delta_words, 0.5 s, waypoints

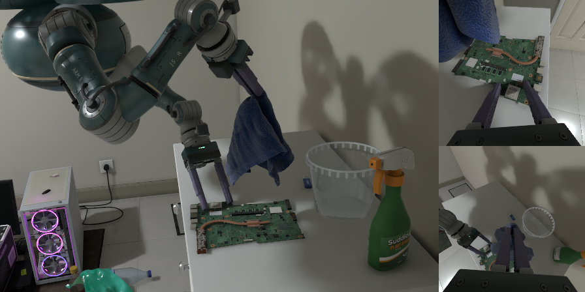R 54 272 982, 43 73 53, 80 -5 -59, 6. L -37 544 1027, 27 76 -59, -91 0 -42, 50. Camera 1512, -2 37 93, 100 6 0

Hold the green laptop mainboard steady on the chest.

R left 31 down 193 away 8 tipnear 10 cw 3 tipleft 13 close 1 L left 6 down 19 away 7 tipaway 2 tipleft 1
